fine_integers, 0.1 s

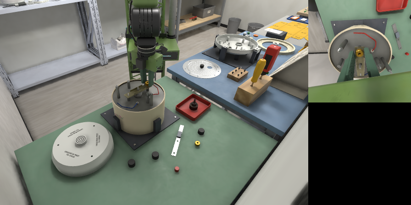R 734 -8 152, 0 0 -100, 63 77 0, 26. Base. Camera 1347 -15 585, -75 4 -66, 5 100 0
73422,-751,15155,-10568,-29551,-7,2567,0,0,0

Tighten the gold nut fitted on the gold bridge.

73426,-703,15155,-5407,-30925,21,2567,9,-11,-1
